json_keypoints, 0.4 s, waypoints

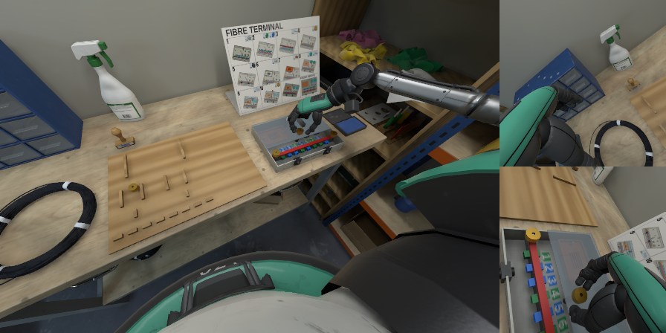R 455 -333 965, -1 0 -100, 62 79 0, 30, tips 15 25 124, 23 69 125, 7 70 125, -10 41 62, -21 39 57. L 361 378 1302, 0 -1 -100, -99 -16 0, 96, tips 15 12 123, 21 -106 124, 4 -106 125, -13 -107 122, -28 -104 102. Base. Head -18 52. Camera 94 -23 1363, 54 -19 -82, -30 -95 2
{"right": {"points": [456.0, -333.1, 1084.6, 439.9, -352.4, 964.7, 470.6, -313.2, 964.6], "thumb": [15.3, 24.6, 123.5], "index": [23.3, 69.1, 124.9], "middle": [6.8, 69.5, 125.0], "ring": [-9.8, 41.2, 62.3], "little": [-21.1, 38.9, 57.0]}, "left": {"points": [360.4, 378.7, 1421.6, 303.5, 368.4, 1301.5, 417.9, 387.4, 1301.7], "thumb": [15.1, 12.0, 123.1], "index": [21.1, -105.7, 124.2], "middle": [4.0, -106.2, 125.3], "ring": [-12.5, -106.9, 121.5], "little": [-28.1, -104.4, 102.2]}, "base": [0.0, 0.0, 0.000], "head": [-0.307, 0.906]}

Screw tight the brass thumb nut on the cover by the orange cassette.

{"right": {"points": [457.3, -333.8, 1084.8, 462.6, -358.3, 964.8, 452.6, -308.8, 964.9], "thumb": [15.4, 24.2, 123.5], "index": [23.3, 70.1, 124.9], "middle": [6.8, 69.4, 124.9], "ring": [-9.9, 41.8, 63.3], "little": [-21.2, 39.2, 58.5]}, "left": {"points": [360.7, 378.9, 1421.4, 304.3, 368.9, 1301.1, 418.9, 387.1, 1301.8]}, "base": [-0.1, 0.0, -0.001]}
